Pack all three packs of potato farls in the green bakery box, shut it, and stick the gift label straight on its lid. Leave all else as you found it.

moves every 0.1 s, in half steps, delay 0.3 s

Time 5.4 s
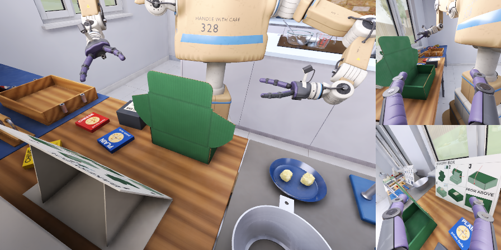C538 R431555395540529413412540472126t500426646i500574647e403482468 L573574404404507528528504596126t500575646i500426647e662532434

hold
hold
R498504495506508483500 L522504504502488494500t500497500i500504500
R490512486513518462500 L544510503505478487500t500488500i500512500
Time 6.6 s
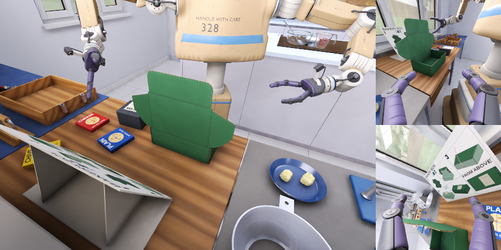C538 R423562385529524407462592512126t500426646i500574647e399494470 L591580403403524496494494600094t500557646i500447647e675527451

R462510470507544407500 L559514502507468481500t500492500i500511500
R459510471505546402500 L559514502509470482500t500492500i500512500
R461510473501544407500 L559516502509468482500t500492500i500512500
R463508479496540414500 L556516503508468484500t500492500i500506500
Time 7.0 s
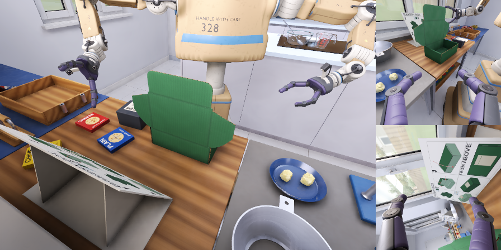C538 R416566377514518403531593521126t500426646i500574647e396505471 L603584402410537476471491595073t500549646i500459647e680522463

R461506484493540417500 L554514502508470484500t500489500i500506500
R457508485489542409500 L555514500507470481500t500488500i500504500
R454510486486544406500 L555514500507468481500t500495500i500502500
R455512489483544405500 L555514500506468483500t500492498i500514496
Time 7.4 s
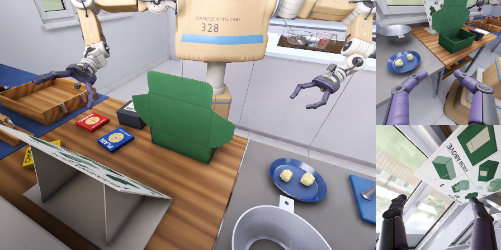C538 R407568371495515401585552503126t500426646i500574647e396514471 L615588402423549460449490586053t500539646i500470647e682518474

R457512491481542410500 L555514500508468484500t500496500i500501500
R461512495482538419500 L551514501508470484500t500491498i500511497
R477504500487524453500 L531508502504482489500t500499500i500495501
R493502502495510483500
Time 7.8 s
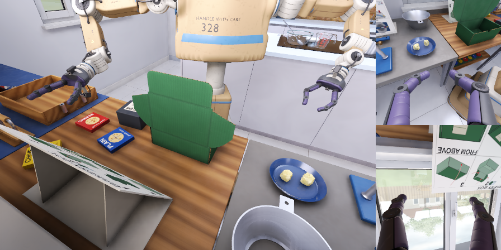C538 R397571368474515405595485472126t500426646i500574647e397521470 L628592401441561447430494571035t500529646i500478646e682515482

R499498502499502497500 Lt500503501
hold
hold
hold
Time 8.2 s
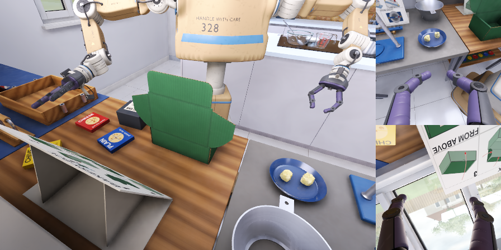C538 R392573368465517408581457461126t500426646i500574647e397524469 L633593401451566443422497563033t500526645i500476646e682514485

hold
R501496503 L499496502
R501494504
L501496503
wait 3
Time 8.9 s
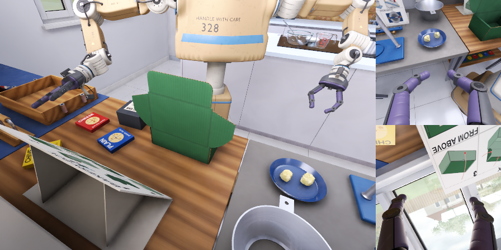C538 R392572368465517408581457461126t500426646i500574647e397524469 L633593401451566443422497563036t500527646i500475646e682514485

R483506500490516467500 L519504500503488492500
R466514501480534431500 L535508502506480489500
R459520502471544413500 L527506501505484493500e499502508
R456526504468550410500 L510500501501494496500e501504504
R460528505467550412500 Le500502500
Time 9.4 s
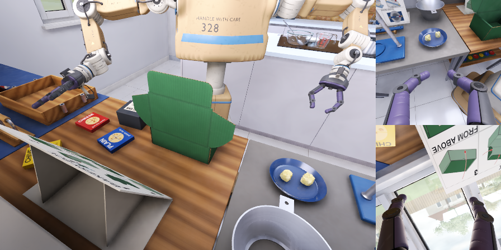C538 R391573368462518409575449459126t500426646i500574647e397524469 L635594401454567442420498560036t500527646i500475646e682513485

R462526506466550416500
R468530508467550420500
R471534509468550423500
R473534510467552425500 L501498503
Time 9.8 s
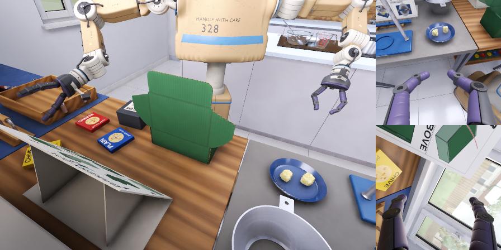C538 R382579368447527419515409460126t500426646i500574647e398527468 L638595401461570440416500555036t500527646i500475646e682513486

R476538508467556425500
R478540507467558425500
R483542507468560427500
R489544507471560431500e531582492
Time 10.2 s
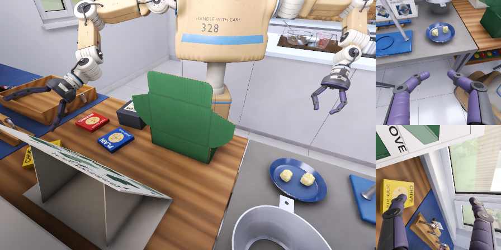C538 R375587370439541432453412489126t500426646i500574647e398528467 L639595401461570440416500555036t500527646i500475646e682513486

R492544504471564432500e555622494
R493548508474566436500e577632480
R498548506475566438500e588616461
R504538501481554451500e578580453
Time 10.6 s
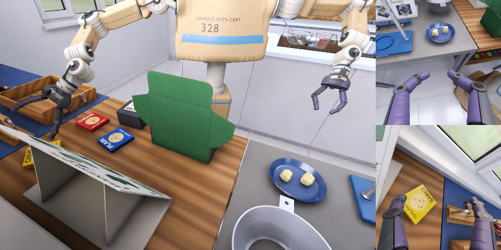C538 R371596370439559447421450535126t500426646i500574647e402539465 L639595401461570440416500555036t500527646i500475646e682513486

R508528496489540466500e560548455
R505510498495522483500
hold
hold
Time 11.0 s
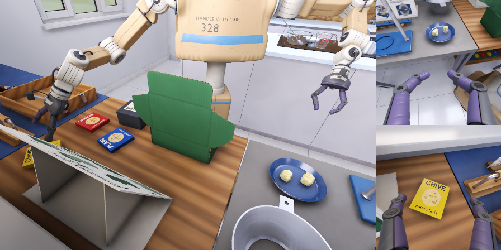C538 R371607372449576461433494574126t500426646i500574647e418562459 L639595401461570440416500555036t500527646i500475646e682513486

R497496501499500502500
hold
R500496500
R501500498t500505500i500495500
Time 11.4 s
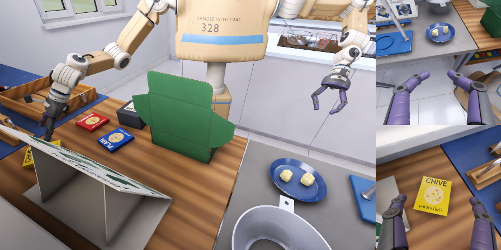C538 R371609372451579464441500580126t500426646i500574647e422565456 L639595401461570440416500555036t500527646i500475646e682513486

R497518490e507500487
R491538482t500505500e511498476
R491550478t500504500i500496500e508494471
R491552482i500496500
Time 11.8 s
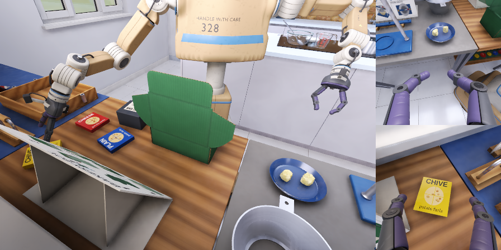C538 R371610371451579464441500580126t500426646i500573647e422565455 L639595401461570440416500555036t500527646i500475646e682513486

R493550489t500500501i500498501
R495542496t500507502i500488503
R496524499t500502501i500495501
R499506502t500510502i500484502
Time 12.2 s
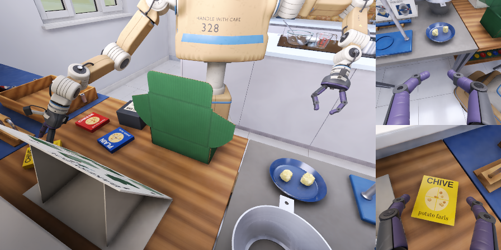C538 R370620367451579464441500581117t500433646i500566647e424564450 L639595401461570440416500555036t500527646i500475646e682513486

Rt500498498i500505498
Rt500503500i500497500
Rt500509500i500488500
Rt500521501i500470500
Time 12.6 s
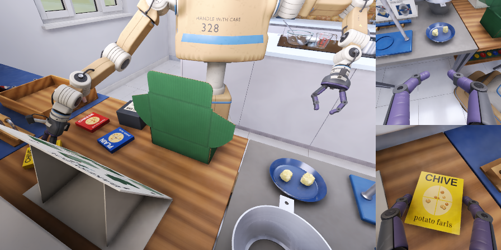C538 R369626366451579464441500580104t500437648i500558649e425563447 L639595401461570440416500555036t500527646i500475646e682513486

Rt500521500i500470498
Rt500521499i500469497 L499498502
hold
hold
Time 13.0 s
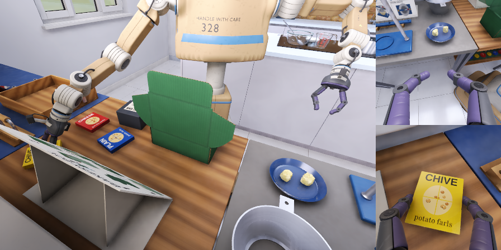C538 R369626366451579464441500580097t500442648i500555648e425563447 L639595401461570440416500555036t500527646i500475646e682513486

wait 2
R501468504
R503442510
R513432530497490501500
R527436550497480503500
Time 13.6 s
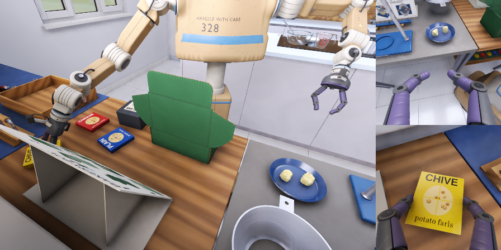C538 R369626366451579464441500580095t500443646i500555648e425563447 L639595401461570440416500555036t500527646i500475646e682513486

R537446568494472504500
R545458577494466506500
R547466578494464506500
R550470575494462506500
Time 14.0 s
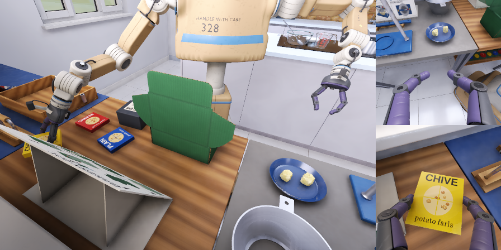C538 R372614371453578459435500576095t500443646i500555648e423567458 L639595401461570440416500555036t500527646i500475646e682513486

R553474572494462504500
R555478566495464502500
R551480560495468502500
R543482551495472502500e501490562
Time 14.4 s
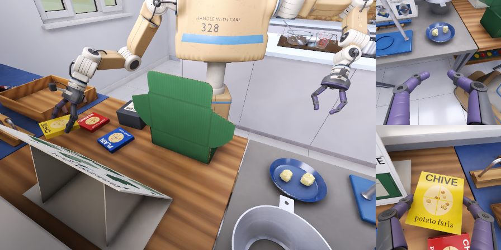C538 R382606386461573444418500557095t500443646i500555648e429574476 L639595401461570440416500555036t500527646i500475646e682513486

R525490530497482501500e494488542
R509496512
hold
hold
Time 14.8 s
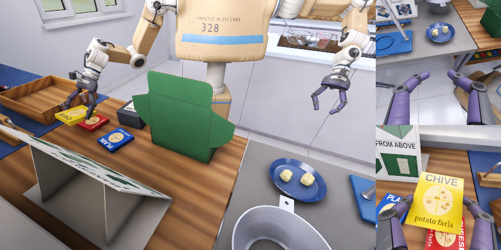C538 R393602398473570433407499537095t500443646i500555648e433575490 L639595401461570440416500555036t500527646i500475646e682513486

hold
hold
hold
R503496499 B500500499
